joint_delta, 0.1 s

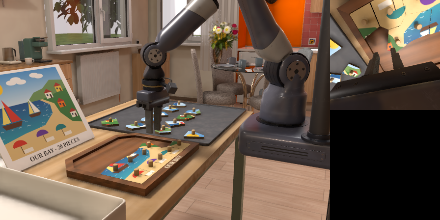R joints -38 39 94 0 47 44, 400 267 70, 0 1 -100, 10 99 1, 30. Torso joints 505. Base. Camera -79 1138 376, 44 -87 -24, -89 -45 0

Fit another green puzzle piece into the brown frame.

R575470555500477362500 B500500500
